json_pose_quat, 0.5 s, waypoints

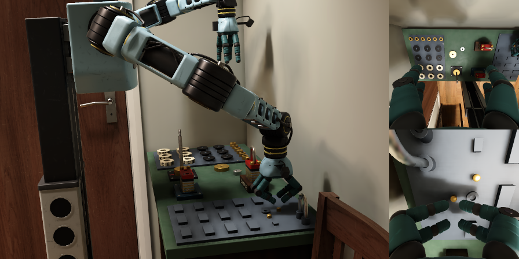R 471 -198 824, 0 0 -100, -100 0 0, 14, tips 19 -15 109, 19 15 109, -19 14 109, -19 -14 109. L 441 215 1193, 0 0 -100, 0 -100 0, 112, tips 19 66 131, 19 -66 131, -19 -66 131, -19 66 131. Base. Camera 99 -1387 1305, 13 97 -21, 99 -14 -5
{"right": {"position": [0.471, -0.198, 0.824], "rotation": [0.003, -0.706, 0.708, 0.000], "gripper": 0.014, "thumb": [0.019, -0.015, 0.109], "index": [0.019, 0.015, 0.109], "middle": [-0.019, 0.014, 0.109], "ring": [-0.019, -0.014, 0.109]}, "left": {"position": [0.441, 0.215, 1.193], "rotation": [0.000, 1.000, 0.000, -0.001], "gripper": 0.112, "thumb": [0.019, 0.066, 0.131], "index": [0.019, -0.066, 0.131], "middle": [-0.019, -0.066, 0.131], "ring": [-0.019, 0.066, 0.131]}, "base": [0.000, 0.000, 0.000]}

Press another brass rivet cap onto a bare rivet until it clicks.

{"right": {"position": [0.472, -0.195, 0.811], "rotation": [0.002, -0.709, 0.705, 0.001], "middle": [-0.019, 0.014, 0.108], "ring": [-0.019, -0.014, 0.108]}, "left": {"position": [0.442, 0.215, 1.193], "rotation": [0.000, 1.000, 0.000, 0.000]}}
